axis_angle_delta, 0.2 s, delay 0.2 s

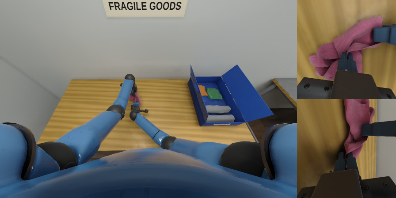R 560 102 22, 80 1 -60, 60 0 80, 8. L 641 145 40, 0 0 -100, -94 34 0, 3. Base. Head 0 58. Camera 99 0 830, 53 0 -85, 0 -100 0

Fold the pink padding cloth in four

right position: -0.1 -0.6 0.8; rotation: -0.48 -0.70 0.53 0.1; gripper: 0.4
left position: -0.3 0.2 0.6; rotation: -0.17 -0.33 0.93 1.6; gripper: 0.0
base: 0.0 0.0 0.0
